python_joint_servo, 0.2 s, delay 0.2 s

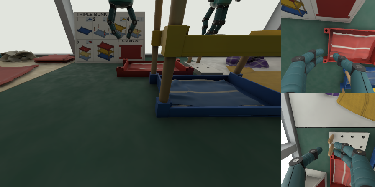R joints 115 55 -76 45 -88 85 14, 715 -312 159, 21 0 -98, -98 -4 -21, 29, tips 0 -24 145, 12 23 147, -12 22 147. L joints 122 30 -80 41 -81 95 -53, 656 73 149, 0 0 -100, 0 -100 0, 24, tips 0 21 146, 12 -20 147, -12 -20 147. Torso joints 399. Base. Head 0 32. Camera 187 0 147, 85 0 -53, 0 -100 0
right.servo_j([1.999, 0.956, -1.331, 0.789, -1.531, 1.484, 0.241])
right.gripper.move(0.029)
right.move_thumb(0.000, -0.024, 0.145)
right.move_index(0.012, 0.023, 0.147)
right.move_middle(-0.012, 0.022, 0.147)
left.servo_j([2.123, 0.530, -1.395, 0.708, -1.416, 1.653, -0.930])
left.gripper.move(0.024)
left.move_thumb(0.000, 0.021, 0.146)
left.move_index(0.012, -0.020, 0.147)
left.move_middle(-0.012, -0.020, 0.147)
torso.move(0.399)
base.move(0.000, 0.000, 0.000)
head.move(0.001, 0.558)

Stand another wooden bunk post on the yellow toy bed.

right.servo_j([1.982, 0.941, -1.330, 0.750, -1.539, 1.448, 0.247])
right.move_middle(-0.012, 0.023, 0.146)
left.servo_j([2.123, 0.529, -1.395, 0.704, -1.416, 1.653, -0.932])
